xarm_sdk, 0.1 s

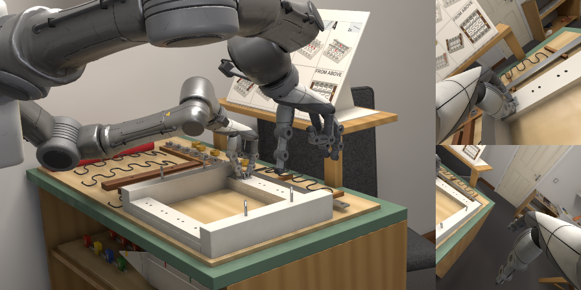R 504 -396 236, 0 0 -100, 100 -1 0, 104, tips 9 -10 133, 26 112 135, 7 113 135, -11 43 72. L 723 59 61, 4 0 -100, -100 -2 -4, 2, tips 16 -38 134, 17 -63 135, 7 -49 67, -11 -47 60. Base. Camera -300 -1278 592, 56 79 -26, 81 -59 -5
right.set_servo_cartesian([504.5, -396.2, 235.7, -180.0, 0.0, 89.6])
right.set_gripper_position(850)
right.move_thumb(8.7, -10.1, 133.0)
right.move_index(25.9, 112.2, 134.9)
right.move_middle(6.5, 112.7, 135.3)
right.move_ring(-11.0, 43.1, 71.6)
left.set_servo_cartesian([722.7, 58.8, 61.1, -177.9, 0.2, -88.9])
left.set_gripper_position(17)
left.move_thumb(16.4, -37.5, 133.8)
left.move_index(17.5, -63.0, 135.2)
left.move_middle(7.1, -48.6, 67.4)
left.move_ring(-11.2, -46.9, 60.1)
base.move(0.0, 0.0, 0.0)

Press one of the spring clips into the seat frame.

right.set_servo_cartesian([504.7, -396.0, 235.4, -180.0, 0.0, 89.6])
right.move_thumb(8.8, -9.9, 133.1)
right.move_ring(-10.8, 43.1, 72.3)
left.set_servo_cartesian([722.4, 59.7, 61.0, -177.9, 0.2, -88.8])
left.set_gripper_position(28)
left.move_thumb(16.5, -36.9, 133.6)
left.move_index(17.6, -63.7, 135.0)
left.move_ring(-11.2, -46.9, 60.0)
base.move(0.0, 0.1, 0.0)
